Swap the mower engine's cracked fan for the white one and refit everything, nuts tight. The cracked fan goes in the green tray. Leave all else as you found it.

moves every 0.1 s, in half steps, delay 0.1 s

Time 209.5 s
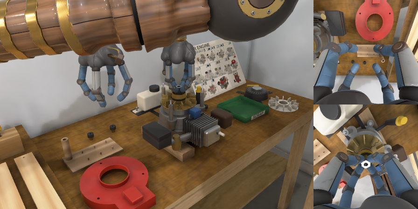C526 R514597481500600500581500441018t500481677i519500678m499519678r481500677e610492501 L453583436500600500487500401065t500542679i543500679m500457679r458500679e412517340

R504496499500416500500
R502494498500450500500i467503476m503467476r533497477
R502496498500484500500
hold
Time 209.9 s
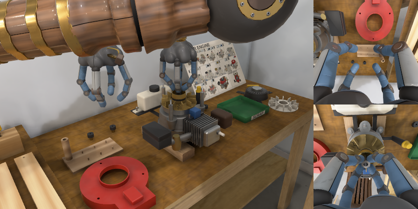C526 R514596481500600500599500485018t500481677i519500678m499519678r481500677e611493501 L453583436500600500488500401065t500542679i543500679m500457679r458500679e412517340

Rt500521487i469503479m503469479r530497480
Rt500515491i478502486m503478486r522497487
R504494499t500505497i492501496m501492496r508499496
R504494499500502500500t500499500i501500500m500501500r499500500
Rt500499500
R502496498500508500500t500499499i501500499m500501499r499500499
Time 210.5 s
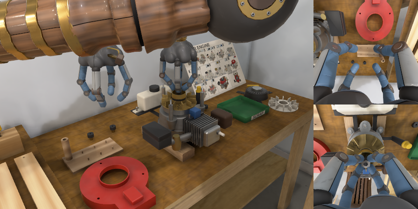C526 R514596480500600500599500485021t500479678i520499678m499520678r480500678e611493501 L453583436500600500488500401065t500542679i543500679m500457679r458500679e412517340

R502496498500540500500t500499499i501500499m500502499r499500499
R502498498500572502500t500495500i506501500m500505500r495500500e498500500
R504500501500586502500t500494501i507501500m501506501r493499501
R504498499500590500500i506501500e496500499
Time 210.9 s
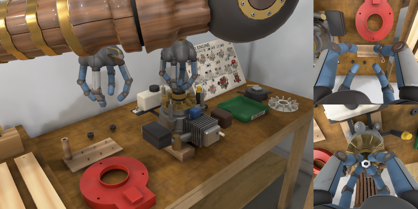C526 R514596480500600500590500457026t500477677i524499678m499523678r477501678e611493501 L453583436500600500488500401065t500542679i543500679m500457679r458500679e412517340

R502498498500592500500t500498501i503500501r497500501
R502498498500590500500e492498498
R504500499500590500500i499500500
R502500498500590500500i499500500e494496499
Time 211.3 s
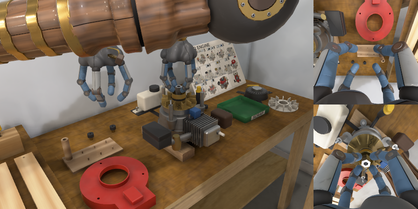C526 R514596480500600500541500409036t500472679i529500679m500528679r472500679e611492501 L453583436500600500488500401065t500542679i543500679m500457679r458500679e412517341

R502498498500590500500
R502498500500590500500e494498499
R502500500500588500500
R502498498500588500500e494498499
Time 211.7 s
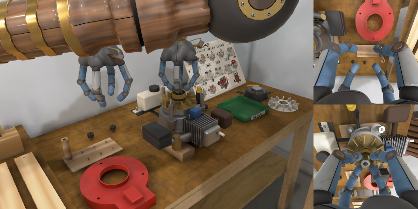C526 R514596480500600500473500404036t500472679i528500679m500528679r471500679e611491501 L453583436500600500488500401065t500542679i543500679m500457679r458500679e412517341

R502498498500590500500
R504498499500590500500e496498499
R504498499500590500500
R502498498500590500500e494498499
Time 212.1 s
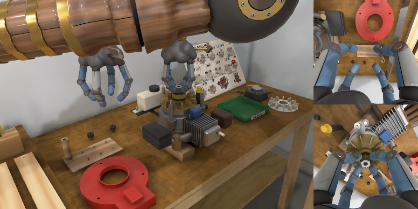C526 R514596480500600500418500443036t500472679i528500679m500528679r471500679e610490500 L453583436500600500488500401065t500542679i543500679m500457679r458500679e412517341

R502500498500590500500
R502498500500590500500e494498499
R502498498500590502500
R502498498500590502500e498498500
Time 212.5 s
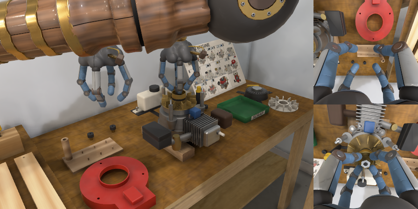C526 R514596481500600500400500510036t500472679i528500679m500528679r471500679e609488500 L453583436500600500488500401065t500542679i543500679m500457679r458500679e412517341

R504500499500590500500e494496499
R504498501500588500500e494496499
R502498500500588500500e493492496
R502498498500590500500
